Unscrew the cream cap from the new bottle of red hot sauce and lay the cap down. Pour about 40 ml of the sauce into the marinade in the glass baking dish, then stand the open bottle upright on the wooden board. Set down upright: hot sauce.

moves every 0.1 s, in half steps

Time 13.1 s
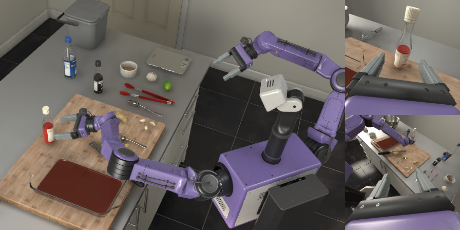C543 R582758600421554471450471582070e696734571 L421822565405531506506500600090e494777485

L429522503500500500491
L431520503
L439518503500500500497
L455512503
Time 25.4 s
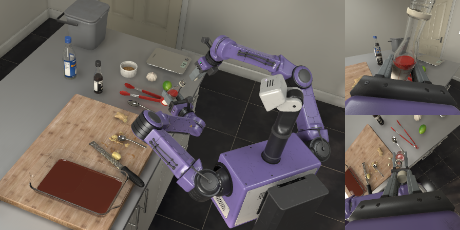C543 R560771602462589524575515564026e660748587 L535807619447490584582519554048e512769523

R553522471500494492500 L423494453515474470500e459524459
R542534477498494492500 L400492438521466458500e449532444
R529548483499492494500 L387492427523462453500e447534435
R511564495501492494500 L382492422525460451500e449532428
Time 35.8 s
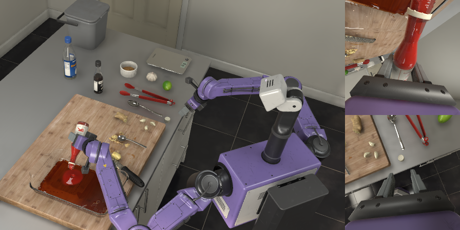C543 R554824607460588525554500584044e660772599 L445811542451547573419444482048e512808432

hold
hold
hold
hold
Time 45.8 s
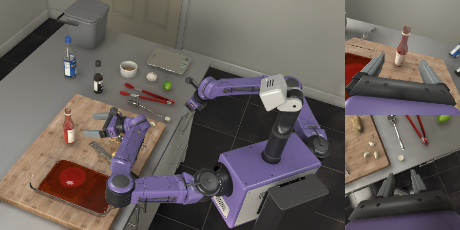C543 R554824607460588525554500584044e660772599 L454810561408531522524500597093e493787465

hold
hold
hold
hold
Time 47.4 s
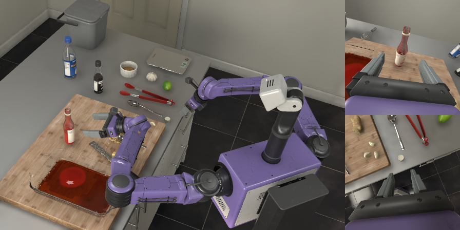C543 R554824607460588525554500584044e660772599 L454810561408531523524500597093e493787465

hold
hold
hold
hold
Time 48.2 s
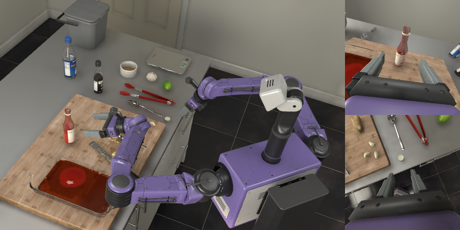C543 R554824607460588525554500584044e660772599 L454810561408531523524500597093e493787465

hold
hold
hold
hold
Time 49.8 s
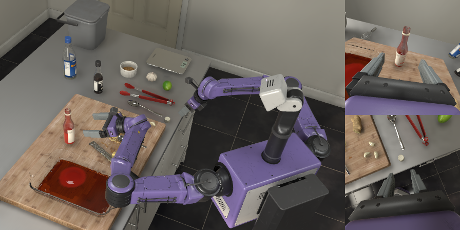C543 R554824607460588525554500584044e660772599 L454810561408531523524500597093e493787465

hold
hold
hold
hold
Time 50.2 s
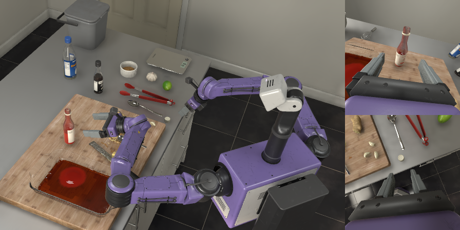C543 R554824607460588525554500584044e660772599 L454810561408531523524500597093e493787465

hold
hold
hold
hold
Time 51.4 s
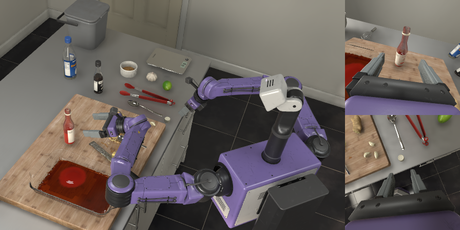C543 R554824607460588525554500584044e660772599 L454810561408531523524500597093e493787465

hold
hold
hold
hold
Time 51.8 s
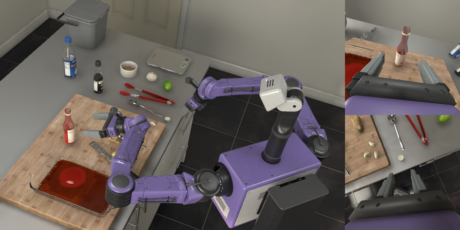C543 R554824607460588525554500584044e660772599 L454810561408531523524500597093e493787465

hold
hold
hold
hold
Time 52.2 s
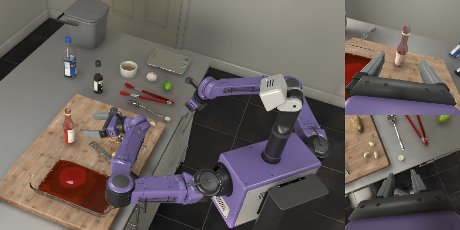C543 R554824607460588525554500584044e660772599 L454810561408531523524500597093e493787465

hold
hold
hold
hold
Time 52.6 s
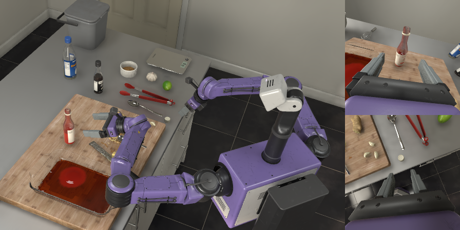C543 R554824607460588525554500584044e660772599 L454810561408531523524500597093e493787465

done
